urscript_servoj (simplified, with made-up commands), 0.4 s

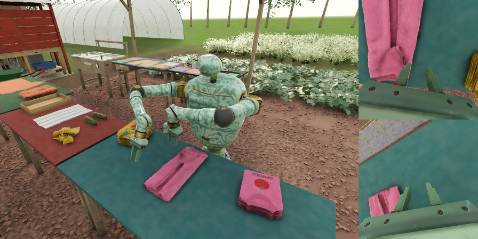R joints 108 40 -109 100 86 -71 101, 615 -196 105, 48 3 -88, -18 -97 -13, 39. L joints 110 -1 -100 95 125 -87 118, 398 -98 126, -2 -9 -100, -4 -99 9, 40. Torso joints 261. Base. Camera 1119 493 786, -71 -52 -48, -59 81 -2
right: servoj([1.8808, 0.7063, -1.8964, 1.7412, 1.4950, -1.2396, 1.7587])
right: rq_move(164)
left: servoj([1.9265, -0.0204, -1.7514, 1.6634, 2.1778, -1.5222, 2.0543])
left: rq_move(163)
set_torso([0.261])
set_base([0.000, 0.000, 0.0000])

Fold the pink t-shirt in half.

right: servoj([1.8805, 0.6889, -1.8720, 1.6903, 1.5883, -1.2281, 1.5514])
right: rq_move(157)
left: servoj([1.9123, 0.0851, -1.7339, 1.7230, 2.1421, -1.5306, 1.9394])
left: rq_move(156)
set_base([0.000, 0.000, -0.0006])
